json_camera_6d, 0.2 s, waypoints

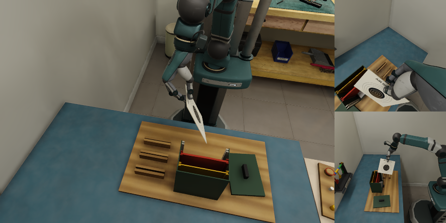R 57 -43 615, 46 77 43, -88 34 34, 0, tips 15 39 123, 23 51 125, 6 53 124. Base. Camera 757, 3 -65 -76
{"arm": {"position": [0.057, -0.043, 0.615], "rotation": [-0.114, 0.537, -0.836, -0.880, 0.336, 0.336], "gripper": 0.000, "thumb": [0.015, 0.039, 0.123], "index": [0.023, 0.051, 0.125], "middle": [0.006, 0.053, 0.124]}, "base": [0.000, 0.000, 0.000]}

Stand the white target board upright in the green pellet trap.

{"arm": {"position": [0.069, -0.035, 0.601], "rotation": [0.137, 0.519, -0.843, -0.885, 0.447, 0.131], "gripper": 0.000, "thumb": [0.016, 0.047, 0.121], "index": [0.022, 0.046, 0.123], "middle": [0.006, 0.050, 0.123]}, "base": [0.000, 0.000, 0.000]}
